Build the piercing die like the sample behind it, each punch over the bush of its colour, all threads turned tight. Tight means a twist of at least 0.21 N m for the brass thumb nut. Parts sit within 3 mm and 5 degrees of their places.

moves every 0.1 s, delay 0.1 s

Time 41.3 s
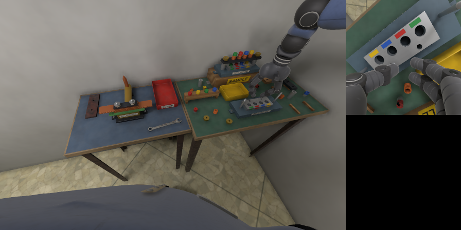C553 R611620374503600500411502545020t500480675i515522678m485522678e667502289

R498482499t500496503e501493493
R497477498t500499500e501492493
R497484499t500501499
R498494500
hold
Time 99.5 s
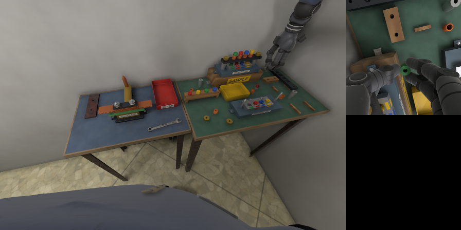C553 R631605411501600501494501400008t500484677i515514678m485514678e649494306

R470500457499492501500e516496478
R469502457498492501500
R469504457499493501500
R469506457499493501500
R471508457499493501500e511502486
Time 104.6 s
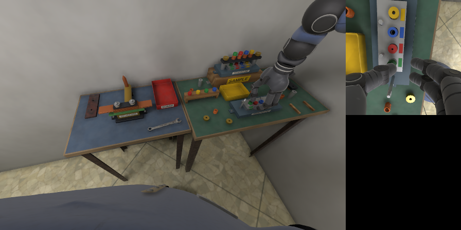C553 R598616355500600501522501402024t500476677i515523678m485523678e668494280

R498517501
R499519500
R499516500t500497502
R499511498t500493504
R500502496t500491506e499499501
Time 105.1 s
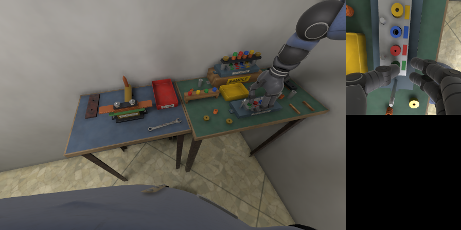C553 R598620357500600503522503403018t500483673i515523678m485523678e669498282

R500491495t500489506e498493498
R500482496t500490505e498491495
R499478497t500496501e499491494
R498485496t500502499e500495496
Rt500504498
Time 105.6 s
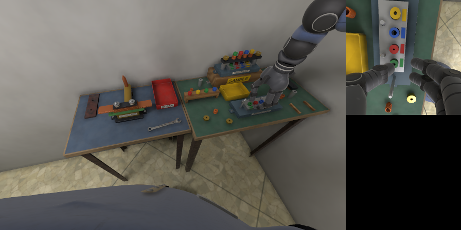C553 R598614355500600501522501402028t500472679i515523678m485523678e668493278

hold
hold
R501492501t500497500i500504500m500504501
R505486502t500496500
R517483507m500504500
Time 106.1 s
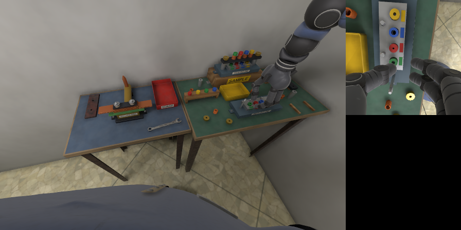C553 R599612355500600501522501402026t500475677i515523678m485523678e668492278

R529484513
R539488517e507502488
R545493519e506502490
R546496520e505504493
R545498519e505507496
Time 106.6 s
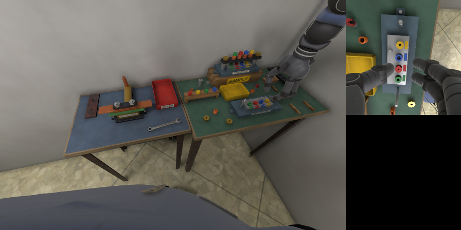C553 R616605363500600500522501402033t500472677i515527678m485527678e671492272

R545501519e504508499
R547503520e503507502
R546505520e502508505
R546507520e501509507
R545510519e500510509
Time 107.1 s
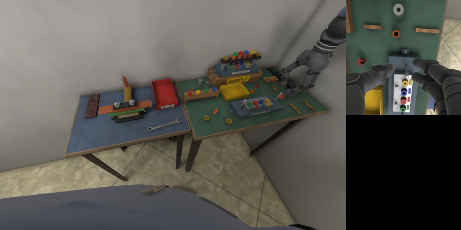C553 R642607374499600500522500402033t500472677i515527678m485527678e672495272

R543512519
R538515517
R532518514
R519518508
R507514503
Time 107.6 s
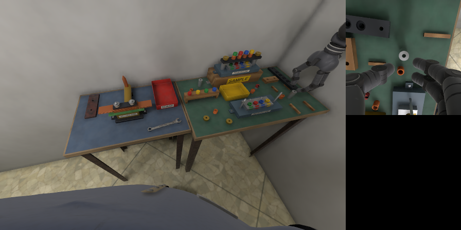C553 R665615383499600500522500402033t500472677i515527678m485527678e672500277

R501507500
hold
R498498500
R498498500
R498500500t500505500i500495500m500496500
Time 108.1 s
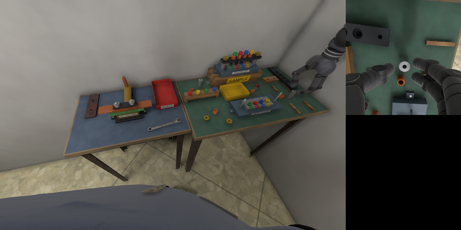C553 R667619385500600501522501402033t500472677i515527678m485527678e672503278

R498507499t500506500i500494500m500495500
R497514498t500506500
R498514499t500506500i500494500m500495500e505518503
R499509500t500506500i500494500m500495500e506518501
R499503499t500506500i500494500m500495500e503511502
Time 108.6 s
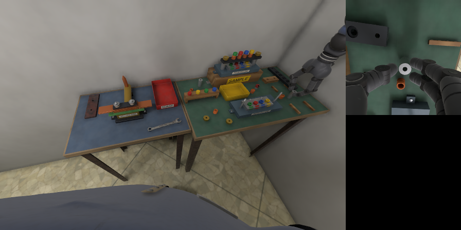C553 R667625385500600501522500402020t500479677i515521678m485522678e673506279

Rt500501500i500500499m500495500
Rt500503499i500498499m500499500
Rt500505498i500495498m500498499
Rt500507497i500494498m500497498
Rm500496498
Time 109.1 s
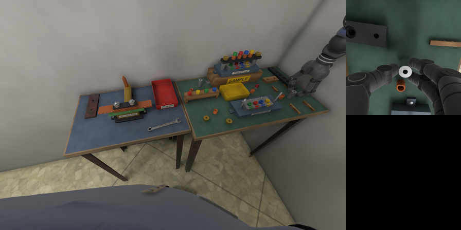C553 R667626384500600501522501402015t500481677i515518678m485519678e674509279

Ri500495499
hold
Rm500495499
R499497499
R499491499
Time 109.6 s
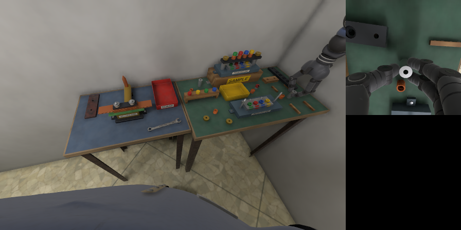C553 R667626384500600501522501402013t500482677i515516678m485519678e674509279

R496484498
R487475495
R478468490e498485493
R469465486t500507498i500495498m500494498e496478491
R462466483i500494498e496480491
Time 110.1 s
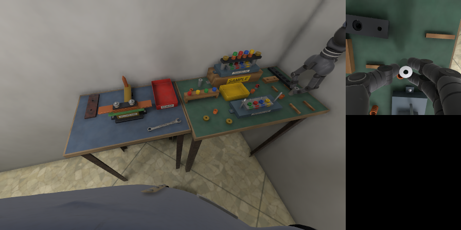C553 R662616382500600501522501402013t500482677i515516678m485519678e674504275

R459469482t500508497m500493497e497485491
R459472482
R460475482
R463480484
R474491488
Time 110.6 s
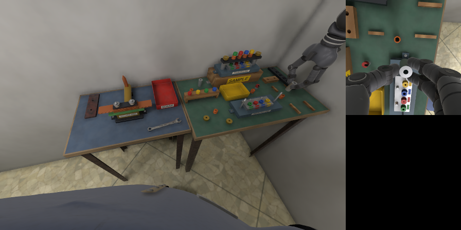C553 R641600373501600502522501402012t500483677i515516678m485518678e673494269

R485500494
R493502497
hold
hold
hold
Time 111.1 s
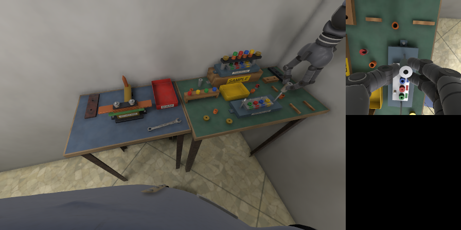C553 R634599369501600501522501402012t500483677i515516678m485518678e672493269

R498501500498501499500
R498503501497501497500
R499504501497500498500
R499503500
R499502499e500501502
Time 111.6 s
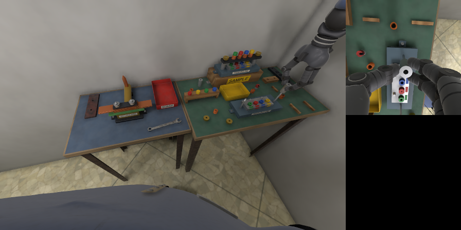C553 R634601370503600497521496402012t500483677i515516678m485518678e671493273

R499502498e500501501
R498506499e502505502
R498512500e503508503
R499518500
R499524499501500499500
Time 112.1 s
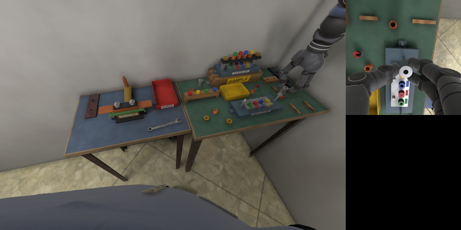C553 R634607370503600497522496402012t500483677i515516678m485518678e671494274

R499526499
R499523499
R499516499
R499509499
R499503499
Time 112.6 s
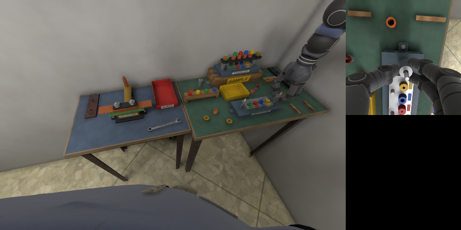C553 R634619370503600498521497402012t500483677i515516678m485518678e672501276

hold
hold
Rt500505498i500496498m500495498
Rt500502499i500499499m500498499
Rt500499500i500501500m500501500
Rt500498500i500502500m500502500
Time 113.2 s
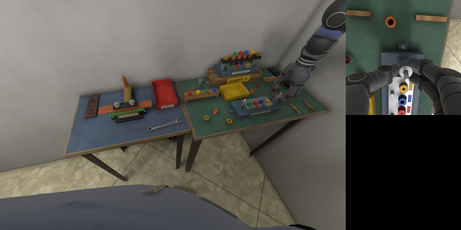C553 R634620370503600498521497402013t500482677i515517678m485519678e673501277

Rt500497500i500503500m500503500
Rt500496500i500504500m500504500
Rt500491500i500511500m500509500
Ri500508500m500506500
Rm500503500
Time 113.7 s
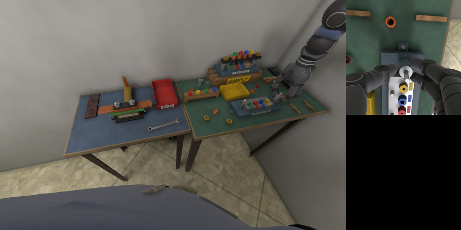C553 R634620370503600498521497402028t500475677i515524678m485526678e673501277

hold
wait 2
R499497499
R499491499e498496500
R497483499
R489475497500501500500
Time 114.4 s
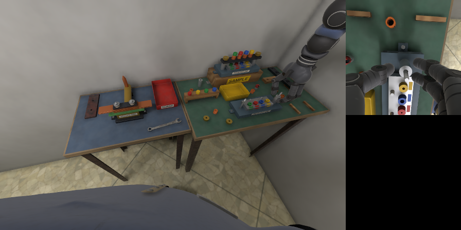C553 R634619370503600498521497402033t500472677i515527678m485527678e672500276

R479471496500502500500
R466475502500504500500
R455481510500505500500e483487521
R451486515500506500500e480489527
R450488517501507501500e479493529
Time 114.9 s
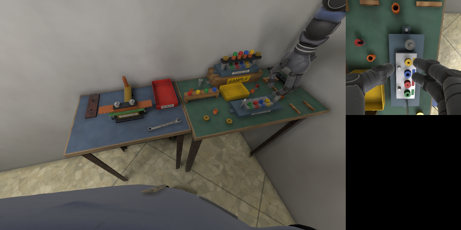C553 R620606371503600498516498401034t500472677i515527678m485527678e667493280

R451491517501508501500e478495530
R451492517501508501500e472488530
R451494519501508501500e466482530
R451494520501508500500e467488531
R451496520501508500500e471498531
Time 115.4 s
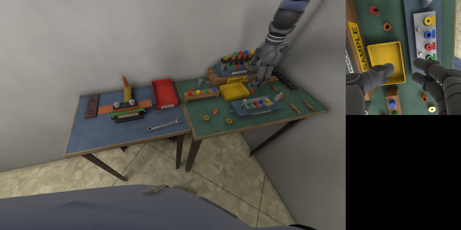C553 R593602381502600499501499400034t500472677i515527678m485527678e652485297

R452498521501509501500e472503531
R453500521501509501500e472505531
R453502522501508501500e470507532
R453505523501507501500e469509532
R454508524501507500500e467511532
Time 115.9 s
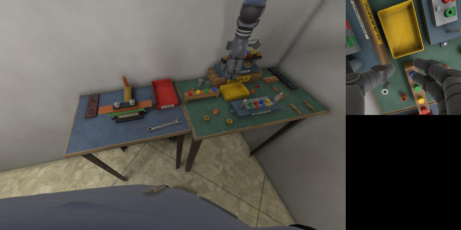C553 R567602393502600499485500401034t500472677i515527678m485527678e634485314

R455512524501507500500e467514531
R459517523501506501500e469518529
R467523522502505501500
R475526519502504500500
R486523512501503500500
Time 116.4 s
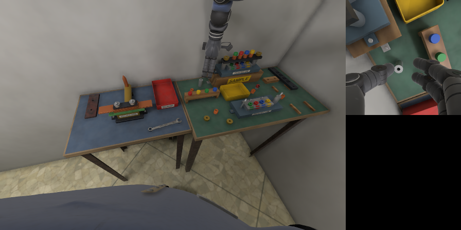C554 R545611406501600500473500404034t500472677i515527678m485527678e616492331

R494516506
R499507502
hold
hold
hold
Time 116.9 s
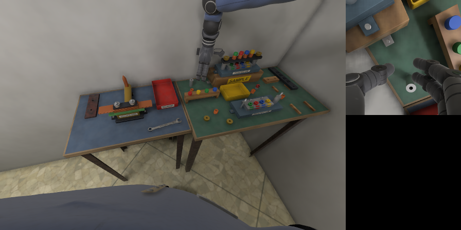C554 R541619410501600500470501405034t500472677i515527678m485527678e612497335

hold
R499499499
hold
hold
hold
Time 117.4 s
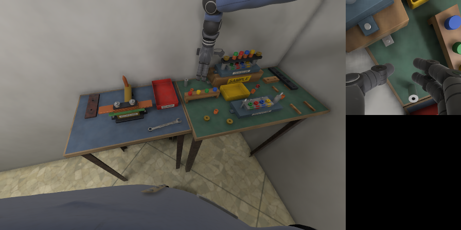C554 R541619410501600501470501405034t500472677i515527678m485527678e613497335

R499496496501501500500
R498493491501503500500
R492491485500506500500
R485490483501509500500
R477493486501512500500e495500503
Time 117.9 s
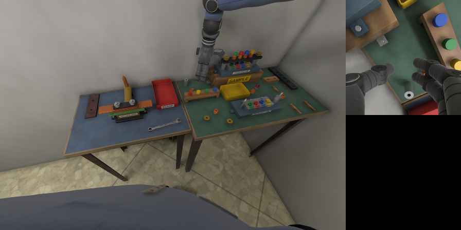C554 R539616406501600502464502407034t500472677i515527678m485527678e614497334

R470496492501515501500e488503508
R467500499501516501500e483506511
R469502505501515501500e481511513
R473504511501513501500e480513514
R479506515501511501500
